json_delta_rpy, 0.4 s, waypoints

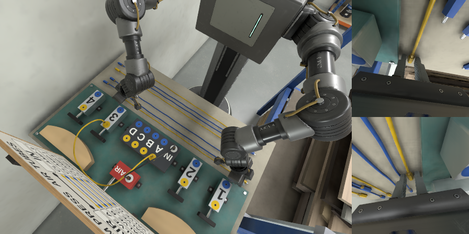R 574 -295 15, 2 -53 -85, 100 4 0, 21. L 557 393 16, -1 53 -85, -100 -1 0, 21. Base. Camera 809 159 768, -37 -20 -91, -59 80 7

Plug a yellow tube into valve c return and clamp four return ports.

{"right": {"position": {"x": 0.3, "y": -0.1, "z": -2.1}, "rotation": {"roll": 0.6, "pitch": 0.0, "yaw": 0.0}, "grip": 0.00}, "left": {"position": {"x": 0.2, "y": -0.9, "z": -2.2}, "rotation": {"roll": -0.4, "pitch": -0.1, "yaw": 0.0}, "grip": 0.00}, "base": {"forward": -0.1, "left": 0.0, "turn_left": 0.0}}
